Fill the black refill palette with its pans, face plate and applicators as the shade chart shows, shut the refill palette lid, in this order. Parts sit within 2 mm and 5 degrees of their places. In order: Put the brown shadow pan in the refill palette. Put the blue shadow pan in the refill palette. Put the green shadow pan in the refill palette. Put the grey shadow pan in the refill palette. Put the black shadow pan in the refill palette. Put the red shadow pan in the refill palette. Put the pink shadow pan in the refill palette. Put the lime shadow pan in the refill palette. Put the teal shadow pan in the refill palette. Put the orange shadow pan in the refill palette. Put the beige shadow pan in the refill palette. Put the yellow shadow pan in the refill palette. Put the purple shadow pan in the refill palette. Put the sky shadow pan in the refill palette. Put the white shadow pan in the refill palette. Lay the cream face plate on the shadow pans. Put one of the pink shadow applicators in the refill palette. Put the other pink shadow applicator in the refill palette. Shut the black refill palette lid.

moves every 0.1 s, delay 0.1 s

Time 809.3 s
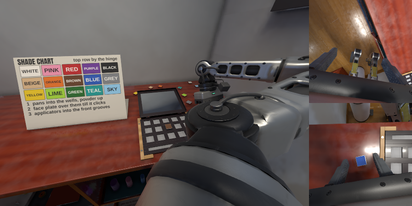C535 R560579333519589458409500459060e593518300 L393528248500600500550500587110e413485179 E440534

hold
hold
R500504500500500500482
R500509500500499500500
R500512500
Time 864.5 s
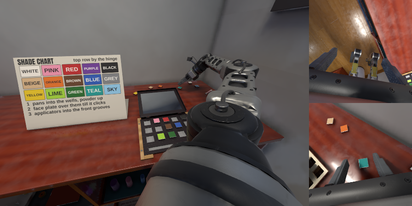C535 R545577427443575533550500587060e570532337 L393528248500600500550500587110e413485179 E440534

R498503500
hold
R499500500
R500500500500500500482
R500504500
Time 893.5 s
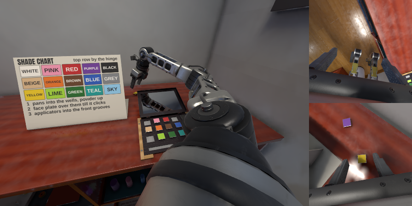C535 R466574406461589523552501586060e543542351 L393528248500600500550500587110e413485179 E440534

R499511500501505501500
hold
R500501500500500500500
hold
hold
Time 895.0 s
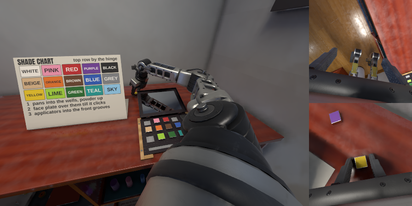C535 R466586406463589527560500580042e544544350 L393528248500600500550500587110e413485179 E440534

R500500500500500501460
R500500500500500500472
hold
hold
hold
R500493500
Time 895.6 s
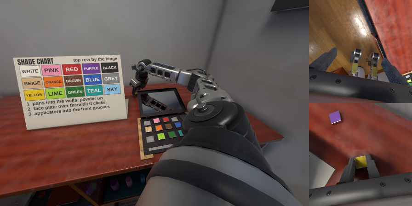C535 R466586406463589527560500580027e545544350 L393528248500600500550500587110e413485179 E440534

R500486500500499500500
R501475498500493500500
R502466496500485500500
R506464491500481500500
R510469484500478500500
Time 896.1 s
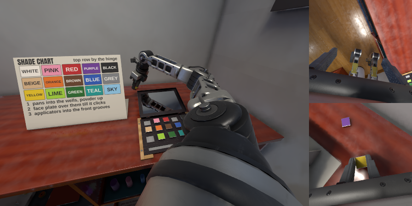C535 R466573405459589522547500588027e544542350 L393528248500600500550500587110e413485179 E440534

R515476475500476500500
R519483467499475500500
R523491462499473499500
R526498459500472499500
R526501457499471500500
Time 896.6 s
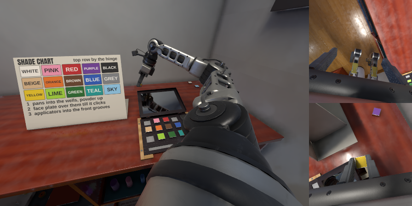C535 R476563389454589501501500600027e555535347 L393528248500600500550500587110e413485179 E440534

R524500455499470500500
R522501454499470500500
R520501453499471500500
R517501452499471500500
R514501451499470499500e511498491
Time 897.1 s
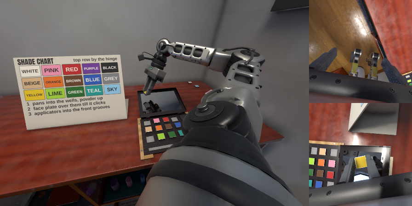C535 R488563364460589477448499586027e569523337 L393528248500600500550500587110e413485179 E440534

R511501450499470499500
R509501449500471499500
R506501449500471499500
R504501449499470500500
R503503451499471500500
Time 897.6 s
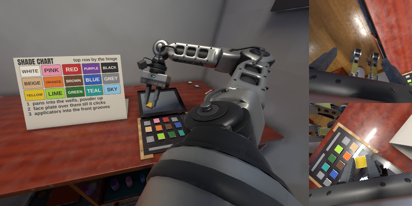C535 R493564336480589460411500545027e572522334 L393528248500600500550500587110e413485180 E440534

R503506453499472500500
R502514459499474500500
R501523468500476500500
R501530480500478500500
R500532490500480500500
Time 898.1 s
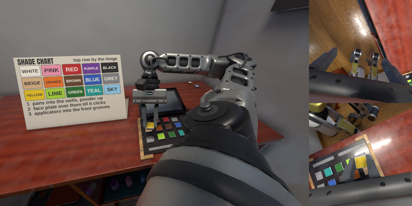C535 R495572315502589454400500496027e566527339 L393528248500600500550500587110e413485179 E440534

R500526496500488500500
R500518499500496500500
R500511500
R500507500
hold
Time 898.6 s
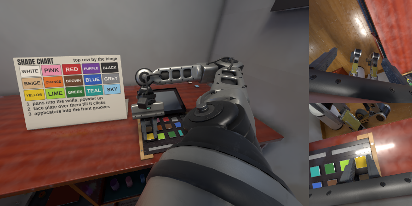C535 R495583313509589455402500481027e562530343 L393528248500600500550500587110e413485179 E440534

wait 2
R500501501
R500502501
R500503501
R500504500
R500504500
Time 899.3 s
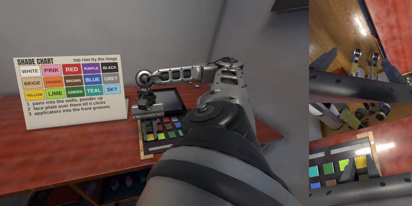C535 R495584313509589455402500481027e562530343 L393528248500600500550500587110e413485179 E440534

hold
R500501500
hold
hold
R500501500500500500510
R500501500500500500506
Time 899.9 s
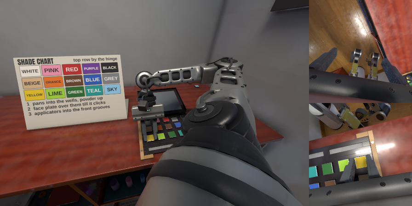C535 R495585313509589455402500481029e562531343 L393528248500600500550500587110e413485179 E440534

hold
hold
R500497500
R500491500
R500481501500503500500
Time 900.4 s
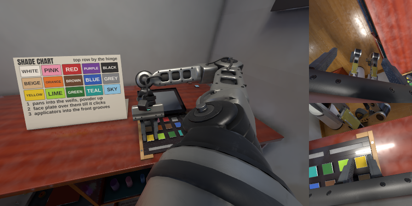C535 R495584313509589455402500481033e562530343 L393528248500600500550500587110e413485179 E440534

R500469503499509499500
R499464510499514499527
R498466519498517500500
R496474531497520500500
R495483543498522500500
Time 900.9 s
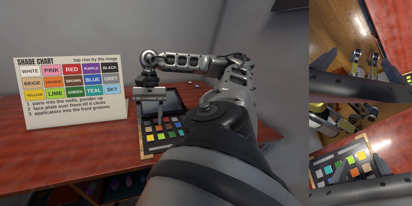C535 R494567320499588452400500504060e566527340 L393528248500600500550500587110e413485179 E440534

R494492550498523501500
R494498552498523501500
R494500554498524501500
R493501555498524501500
R490501554498524501500
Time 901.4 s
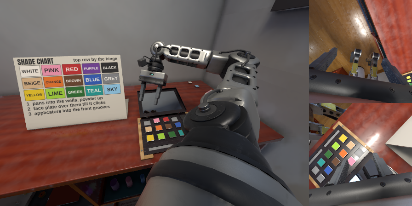C535 R491564347476585454412500547060e567525338 L393528248500600500550500587110e413485179 E440534

R486501554498525501500
R482502554499525502500
R478502553499525502500
R473501551499526502500
R468501549499526502500
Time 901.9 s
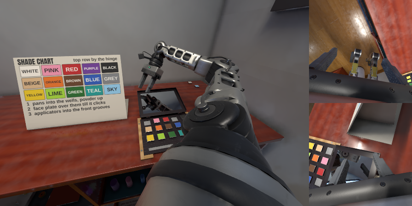C535 R482564377454582467442501582060e559532345 L393528248500600500550500587110e413485179 E440534

R464501546500526503500e468516514
R461501543500526503500e467510512
R458500541501526502500e465509509
R456501539501526502500
R455501537501525503500
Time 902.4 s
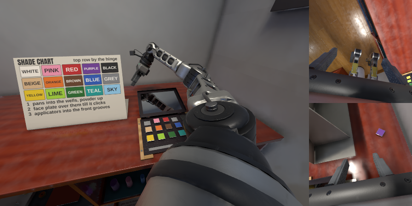C535 R462564401440580491487501599060e541540351 L393528248500600500550500587110e413485179 E440534

R455501537501525503500
R456505535501525503500
R460512531502523502500
R469520524502521502500
R480527515502519502500
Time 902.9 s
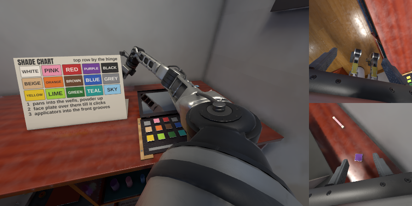C535 R440568419439577519531501595060e518542353 L393528248500600500550500587110e413485179 E440534

R490528508502514501500
R495521503502508501500
R498512500
R500505499
hold
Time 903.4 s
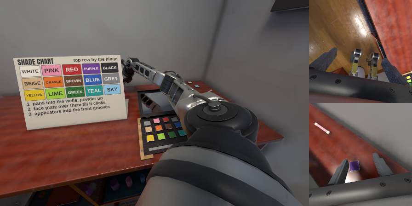C535 R436579422442575531548500588060e516547352 L393528248500600500550500587110e413485179 E440534

hold
hold
R497503495500502500482
R495506491500503500500
R494510488500504500500
R494513488500504500500
